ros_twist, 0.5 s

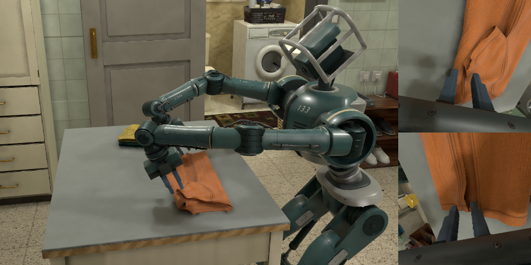R 477 -193 39, -56 -2 -83, 83 2 -56, 21. L 554 116 46, -41 -1 -91, -91 -2 41, 23. Base. Camera 724 1343 709, -18 -92 -36, -98 19 1

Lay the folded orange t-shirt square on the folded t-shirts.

right_twist: {linear: {x: 0.013, y: 0.008, z: 0.037}, angular: {x: 0.02, y: -0.33, z: 0.00}}
right_gripper: {position: 0.029}
left_twist: {linear: {x: 0.010, y: 0.002, z: 0.035}, angular: {x: 0.00, y: -0.24, z: 0.00}}
left_gripper: {position: 0.030}
cmd_vel: {linear: {x: 0.000, y: 0.000}, angular: {z: 0.000}}
